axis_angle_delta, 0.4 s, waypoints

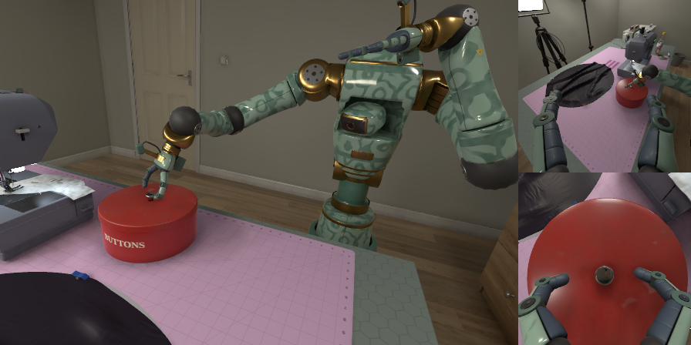R 454 -426 108, 43 -26 -87, -53 -85 0, 61, tips 0 -39 85, 0 33 88. L 386 -55 414, 55 -78 -30, -83 -55 -10, 83, tips 0 50 96, 0 -49 97. Camera 861 -44 369, -89 -30 -35, -35 93 8

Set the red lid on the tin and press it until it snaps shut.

right position: -3.9 2.4 6.6; rotation: -0.66 0.75 0.01 0.2; gripper: 4.9; thumb: 0.0 0.8 0.1; index: 0.0 -0.3 -0.2
left position: 0.0 0.0 0.0; rotation: -0.78 -0.60 0.16 0.1
